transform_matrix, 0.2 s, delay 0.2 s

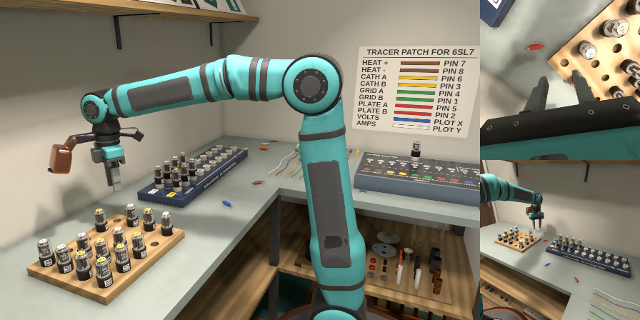R 688 -126 131, 0 -1 -100, -68 73 -1, 42. Base. Camera 227 745 514, 11 -94 -33, -99 -11 -2
matrix: -0.730 -0.683 -0.001 0.688 -0.683 0.730 -0.009 -0.126 0.007 -0.006 -1.000 0.131; gripper: 0.042
base: 0.000 0.000 0.000

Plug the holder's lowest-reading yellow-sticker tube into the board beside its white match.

matrix: -0.730 -0.683 0.001 0.708 -0.683 0.730 -0.002 -0.058 0.000 -0.002 -1.000 0.117
